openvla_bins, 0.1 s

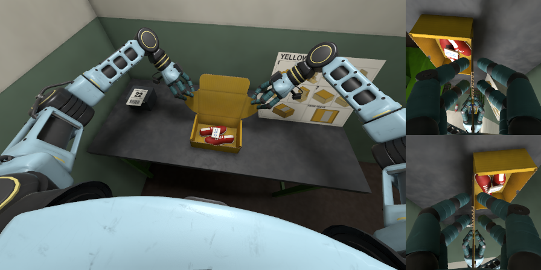R 218 -134 547, -58 40 71, -16 80 -58, 9, tips 18 -13 131, 19 12 131, -19 14 131, -19 -13 131. L -61 -173 571, 55 56 62, 16 -80 58, 10, tips 19 13 131, 19 -13 131, -19 -13 131, -19 13 131. Base. Camera 586, 0 -50 -87

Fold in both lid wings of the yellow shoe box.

128 128 128 128 128 128 0 128 129 128 128 127 128 128 128 128 128 129 128 128 128 128 128 128 128 1 128 127 128 128 129 128 128 129 128 128 127 128 128 128 128
